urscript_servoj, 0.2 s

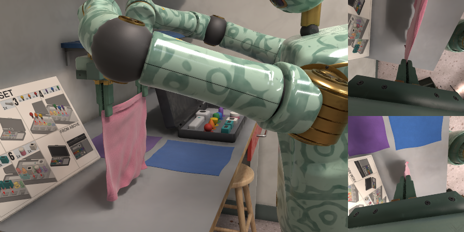R joints 120 20 -88 84 -119 124 -68, 539 -78 251, 1 -1 -100, -100 0 -1, 3. L joints 123 28 -92 88 148 -121 12, 540 132 251, 0 0 -100, -100 0 0, 3. Torso joints 220. Base. Camera 135 863 469, 30 -91 -27, -95 -31 -1
servoj([2.0940, 0.3537, -1.5274, 1.4673, -2.0762, 2.1633, -1.1818]) # right
rq_move(248) # right
servoj([2.1515, 0.4968, -1.6135, 1.5404, 2.5900, -2.1074, 0.2033]) # left
rq_move(248) # left
set_torso([0.220])
set_base([0.000, 0.000, 0.0000])

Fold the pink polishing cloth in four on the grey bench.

servoj([2.0947, 0.3537, -1.5283, 1.4673, -2.0766, 2.1642, -1.1826]) # right
rq_move(240) # right
servoj([2.1520, 0.4967, -1.6142, 1.5403, 2.5905, -2.1087, 0.2039]) # left
rq_move(241) # left
set_base([0.000, 0.000, -0.0001])
